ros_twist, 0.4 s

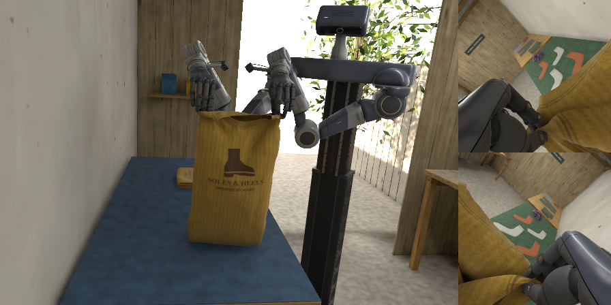R 572 -226 1338, 23 20 -95, 59 75 30, 0, tips 16 35 124, 22 47 125, 4 44 124, -13 47 122, -27 49 109. L 438 -55 1338, 24 20 -95, -85 -44 -30, 0, tips 16 -33 124, 21 -47 125, 8 -47 126, -12 -47 121, -27 -49 110. Base. Camera 1483 427 1494, -82 -51 -25, -54 84 7

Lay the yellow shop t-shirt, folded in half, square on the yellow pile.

right_twist: {linear: {x: 0.000, y: -0.002, z: 0.092}, angular: {x: 0.00, y: 0.00, z: 0.00}}
right_gripper: {position: 0.000}
right_thumb: {thumb_x: 0.000, thumb_y: 0.000, thumb_z: 0.000}
right_index: {index_x: 0.000, index_y: 0.000, index_z: 0.000}
right_middle: {middle_x: 0.000, middle_y: 0.000, middle_z: 0.000}
right_ring: {ring_x: 0.000, ring_y: 0.000, ring_z: 0.000}
right_little: {little_x: 0.000, little_y: 0.000, little_z: 0.000}
left_twist: {linear: {x: 0.000, y: -0.001, z: 0.092}, angular: {x: 0.00, y: 0.00, z: 0.00}}
left_gripper: {position: 0.000}
left_thumb: {thumb_x: 0.000, thumb_y: 0.000, thumb_z: 0.000}
left_index: {index_x: 0.000, index_y: 0.000, index_z: 0.000}
left_middle: {middle_x: 0.000, middle_y: 0.000, middle_z: 0.000}
left_ring: {ring_x: 0.000, ring_y: 0.000, ring_z: 0.000}
left_little: {little_x: 0.000, little_y: 0.000, little_z: 0.000}
cmd_vel: {linear: {x: 0.000, y: 0.000}, angular: {z: 0.000}}
